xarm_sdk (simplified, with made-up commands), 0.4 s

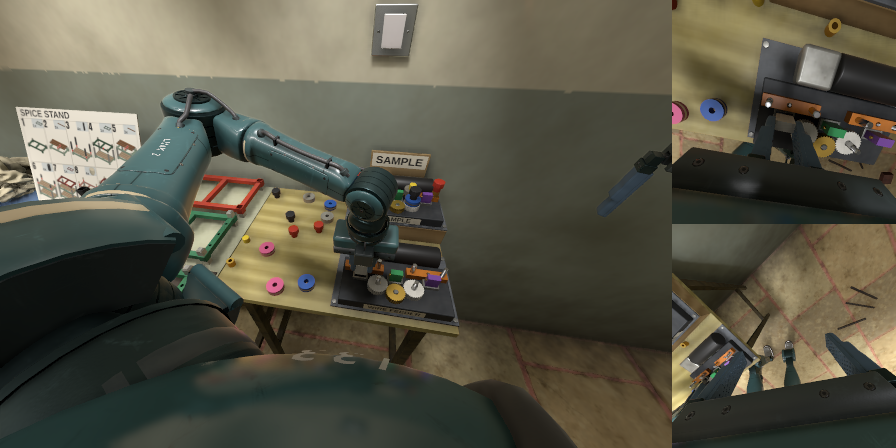R 546 -194 263, 0 0 -100, 0 -100 0, 110. L 362 168 81, 12 5 -99, 43 -90 0, 24. Base. Camera 96 48 479, 59 42 -69, 58 -81 0
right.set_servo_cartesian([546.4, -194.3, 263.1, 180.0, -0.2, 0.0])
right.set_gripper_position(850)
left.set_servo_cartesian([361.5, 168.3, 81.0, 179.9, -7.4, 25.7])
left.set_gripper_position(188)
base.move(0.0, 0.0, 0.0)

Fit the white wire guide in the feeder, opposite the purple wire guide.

right.set_servo_cartesian([546.4, -194.4, 262.9, 180.0, -0.1, 0.0])
left.set_servo_cartesian([362.2, 168.6, 70.2, 179.9, -7.4, 25.7])
left.set_gripper_position(140)
